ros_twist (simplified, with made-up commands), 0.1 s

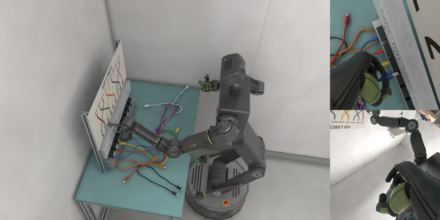R 201 -234 317, 16 10 98, 31 94 -15, 17, tips 17 24 107, 17 69 108, 6 44 74, -10 40 66, -21 39 59. L 664 164 167, 34 -71 -61, 0 -65 76, 2, tips 18 -34 107, 18 -58 109, 7 -45 62, -10 -43 56, -22 -42 51. Base. Camera 179 1235 1746, 12 -63 -77, -99 -17 -2

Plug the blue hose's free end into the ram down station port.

right_twist: {linear: {x: 0.000, y: 0.000, z: 0.000}, angular: {x: 0.00, y: 0.00, z: 0.00}}
right_gripper: {position: 0.018}
right_thumb: {thumb_x: 0.000, thumb_y: 0.000, thumb_z: 0.000}
right_index: {index_x: 0.000, index_y: 0.000, index_z: 0.000}
right_middle: {middle_x: 0.000, middle_y: 0.000, middle_z: 0.000}
right_ring: {ring_x: 0.000, ring_y: 0.000, ring_z: 0.000}
right_little: {little_x: 0.000, little_y: 0.000, little_z: 0.000}
left_twist: {linear: {x: 0.006, y: -0.002, z: 0.001}, angular: {x: 0.00, y: 0.05, z: 0.01}}
left_gripper: {position: 0.000}
left_thumb: {thumb_x: 0.000, thumb_y: 0.000, thumb_z: 0.000}
left_index: {index_x: 0.000, index_y: 0.000, index_z: 0.000}
left_middle: {middle_x: 0.000, middle_y: 0.000, middle_z: 0.000}
left_ring: {ring_x: 0.000, ring_y: 0.000, ring_z: 0.000}
left_little: {little_x: 0.000, little_y: 0.000, little_z: 0.000}
cmd_vel: {linear: {x: 0.000, y: 0.000}, angular: {z: 0.00}}
